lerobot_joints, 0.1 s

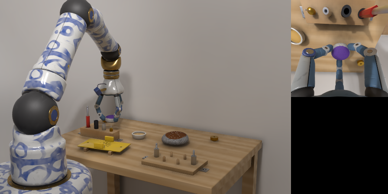R joints -12 39 5 82 -3 59 -44, 577 145 55, 0 0 -100, 47 88 1, 45, tips 0 -27 146, 28 16 146, -28 16 146. Torso joints 480. Base. Camera -644 -755 454, 83 51 -21, 52 -85 -1
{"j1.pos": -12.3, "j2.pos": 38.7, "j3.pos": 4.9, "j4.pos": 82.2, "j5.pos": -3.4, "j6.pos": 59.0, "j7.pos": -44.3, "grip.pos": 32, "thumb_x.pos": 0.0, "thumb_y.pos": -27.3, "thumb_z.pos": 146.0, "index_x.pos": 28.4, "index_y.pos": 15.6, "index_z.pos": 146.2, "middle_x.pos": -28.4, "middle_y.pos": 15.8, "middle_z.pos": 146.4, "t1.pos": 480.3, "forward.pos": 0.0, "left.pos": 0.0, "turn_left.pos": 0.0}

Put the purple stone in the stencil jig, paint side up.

{"j1.pos": -10.2, "j2.pos": 32.5, "j3.pos": 3.3, "j4.pos": 87.6, "j5.pos": -1.9, "j6.pos": 59.7, "j7.pos": -40.8, "grip.pos": 22, "thumb_x.pos": 0.0, "thumb_y.pos": -16.0, "thumb_z.pos": 141.4, "index_x.pos": 11.3, "index_y.pos": 6.6, "index_z.pos": 139.6, "middle_x.pos": -11.3, "middle_y.pos": 6.0, "middle_z.pos": 139.6, "t1.pos": 480.3, "forward.pos": -0.1, "left.pos": 0.1, "turn_left.pos": 0.0}
